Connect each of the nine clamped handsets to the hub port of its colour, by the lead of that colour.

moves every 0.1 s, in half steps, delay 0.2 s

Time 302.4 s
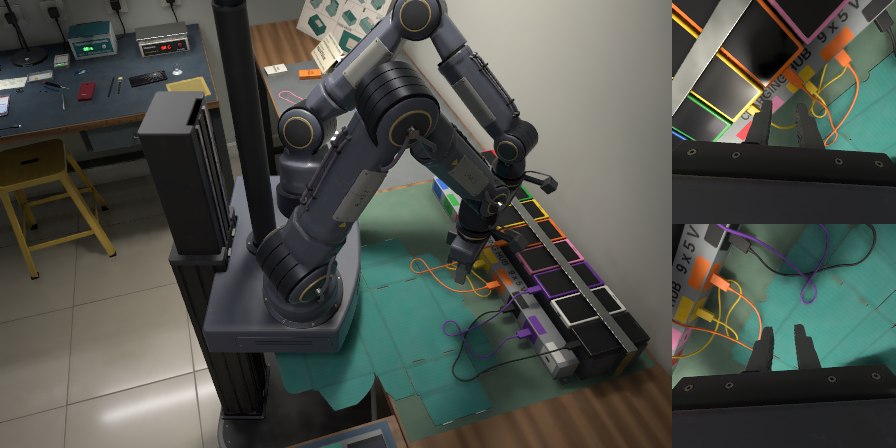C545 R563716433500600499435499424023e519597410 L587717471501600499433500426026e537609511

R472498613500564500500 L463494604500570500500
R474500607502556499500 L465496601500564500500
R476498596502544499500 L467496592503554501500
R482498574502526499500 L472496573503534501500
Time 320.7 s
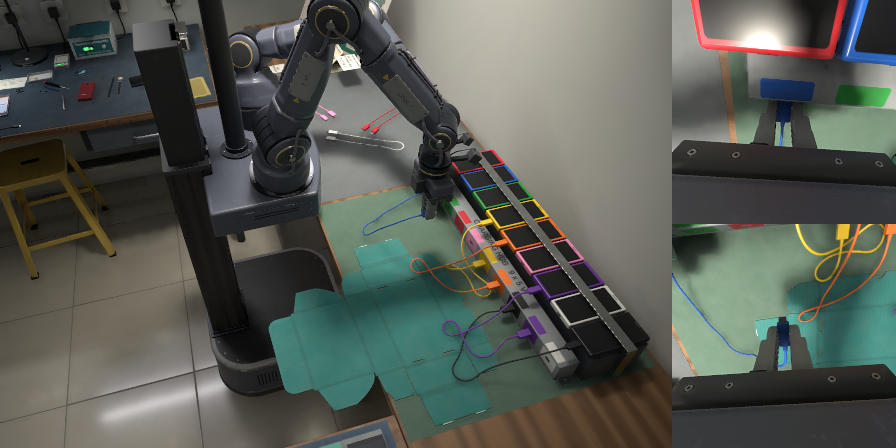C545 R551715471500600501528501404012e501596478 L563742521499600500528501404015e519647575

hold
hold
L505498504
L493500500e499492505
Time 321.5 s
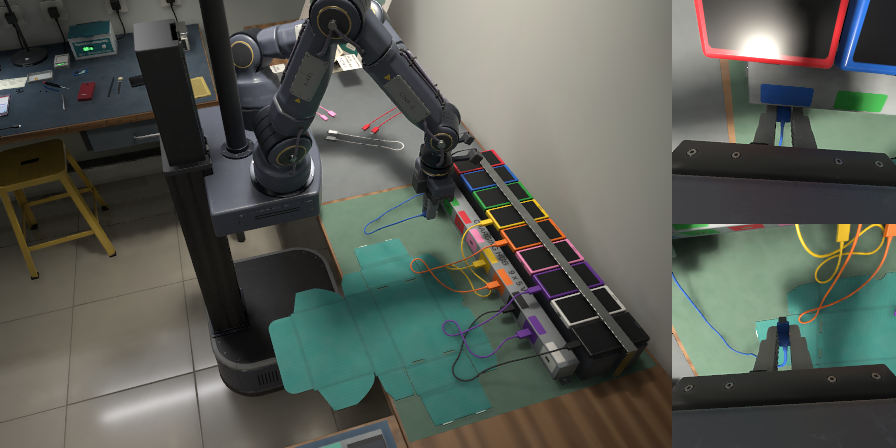C545 R552715471500600500528501404012e501596478 L564742521501600500529500404015e520647576

L497498502500500500500
hold
hold
L496498500
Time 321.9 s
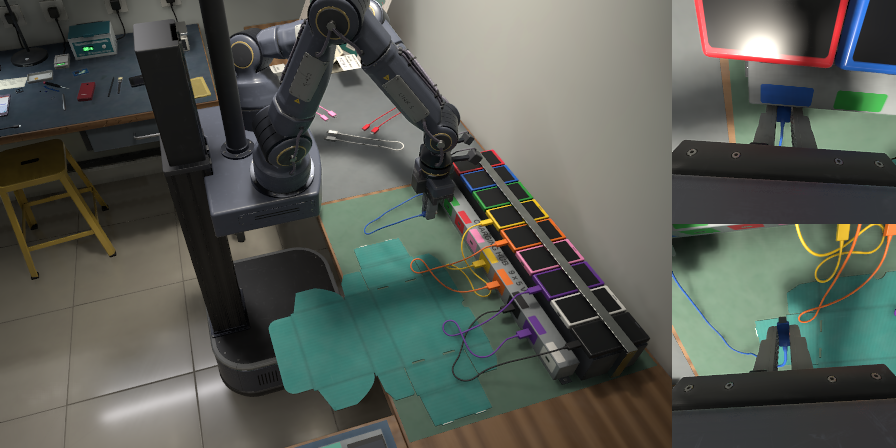C545 R552715471500600501528501404012e501596478 L564742521502600500529500404015e520647575

L498498501
hold
hold
hold
L498498501500500500511
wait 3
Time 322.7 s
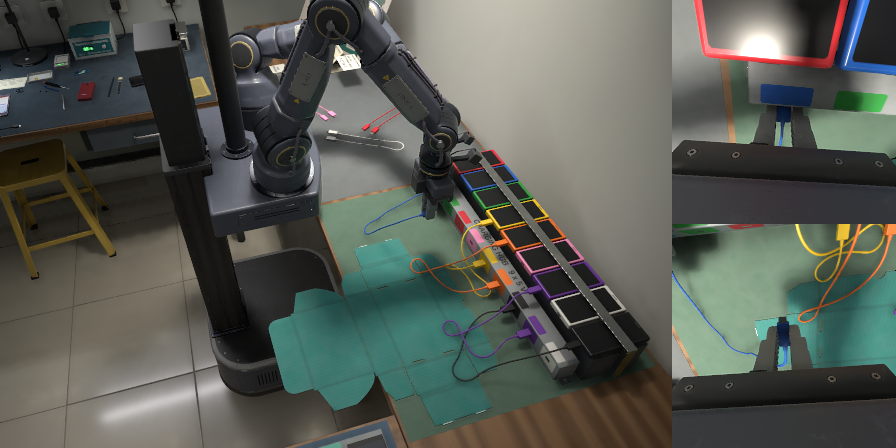C545 R551715471500600501528501404012e501596478 L564742521501600500529500404015e520647575

hold
L491482501
L482458501
L457438503498500501500
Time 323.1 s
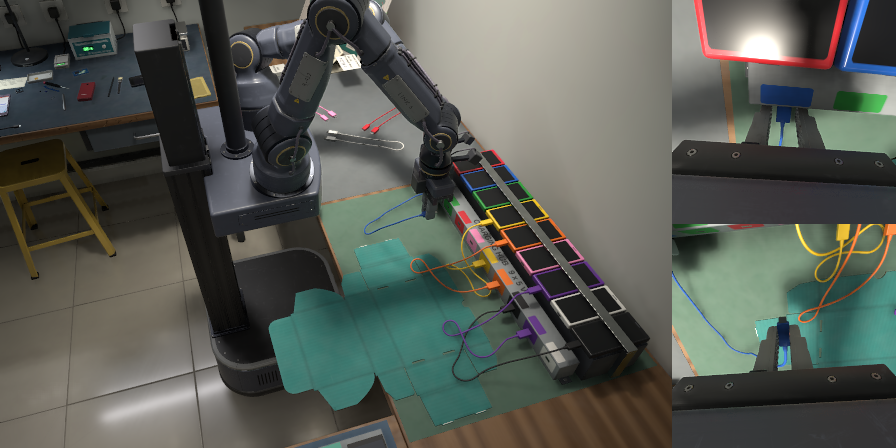C545 R552715471500600501528501404012e501596478 L564742521501600500529500404026e520647575

L424430506
R505498516 L400430509
R517500536 L390430511501500502500e457418533
R535504565499500498500 L388438512e456428531
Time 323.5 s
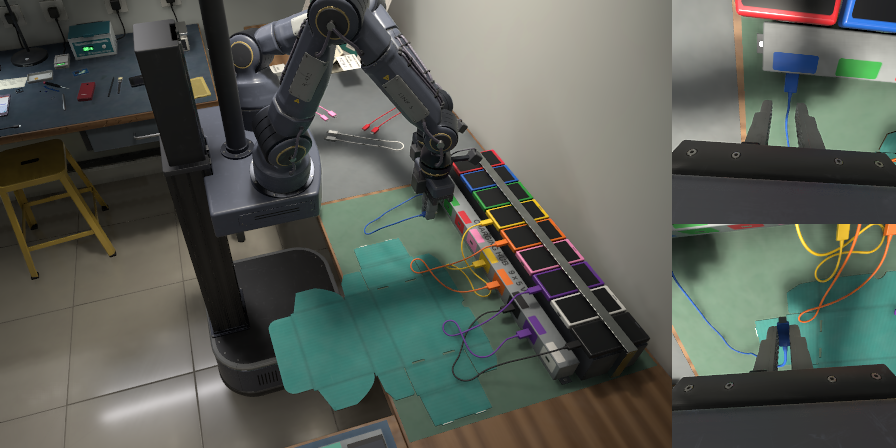C545 R552715471500600501528501404012e501596478 L555731522501600500529499404026e516636579

R549508592 L389446513
R551512607501500497500 L404464511
R550516610 L427480507
R548526599501500497500 L457492503
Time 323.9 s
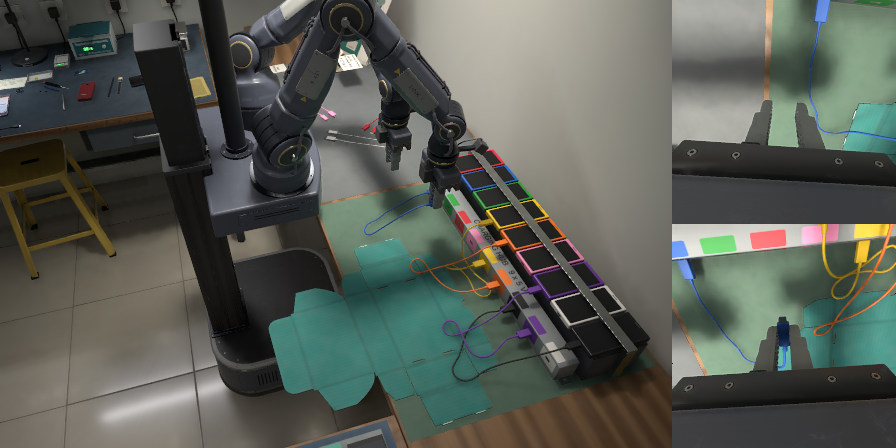C545 R559716484500600500528500404012e507598485 L533718524501600500529500404026e506619586

R550538591 L480496502
R544542565502500496500
R532538534 L498500501
R519526512
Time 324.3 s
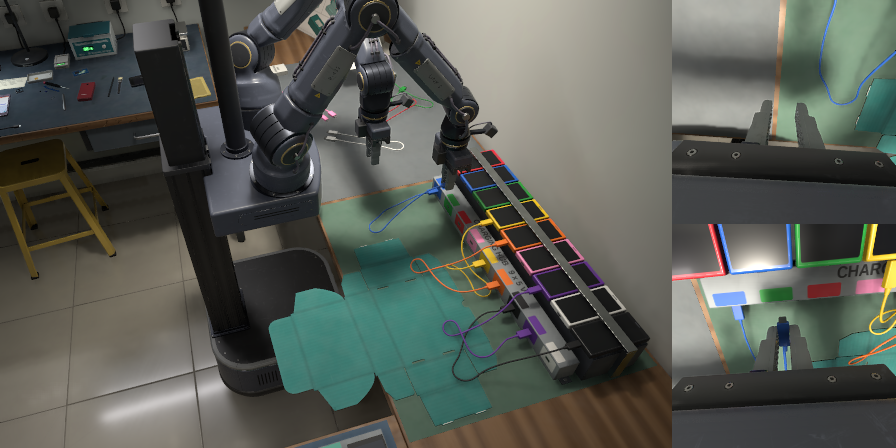C545 R570722505501600500528500404012e517604498 L523716525500600500529500404026e501614587

R507510503
R500500500500500500500
hold
hold
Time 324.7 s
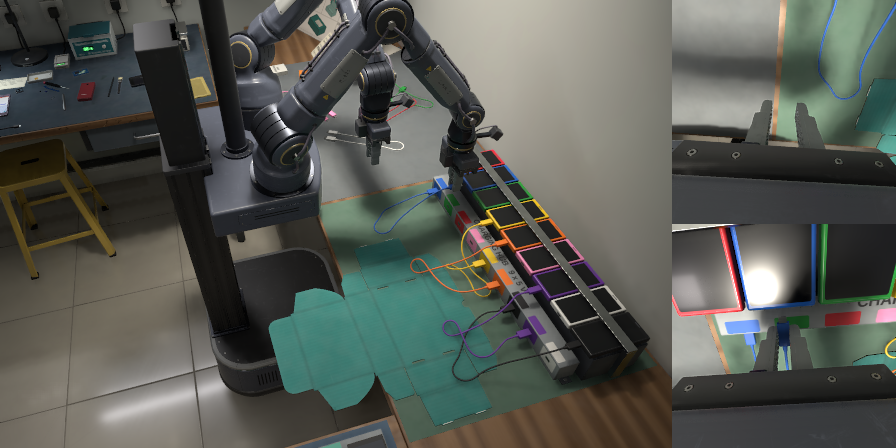C545 R575728509503600501528500404012e523609501 L523716525500600500529500404026e501614586

R502498503
R509498504
R512498504
R512498504
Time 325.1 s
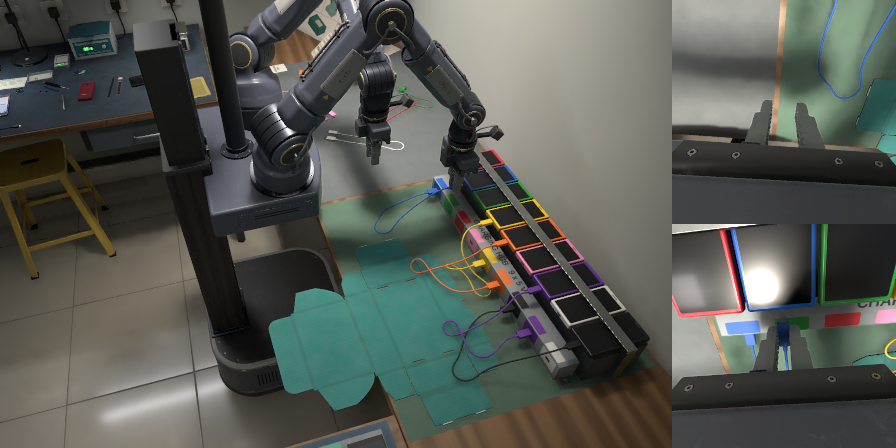C545 R575728510502600501528500404012e523609501 L523716525500600500529500404026e501614587

R513496506
R516494507
R521492508
R527492510
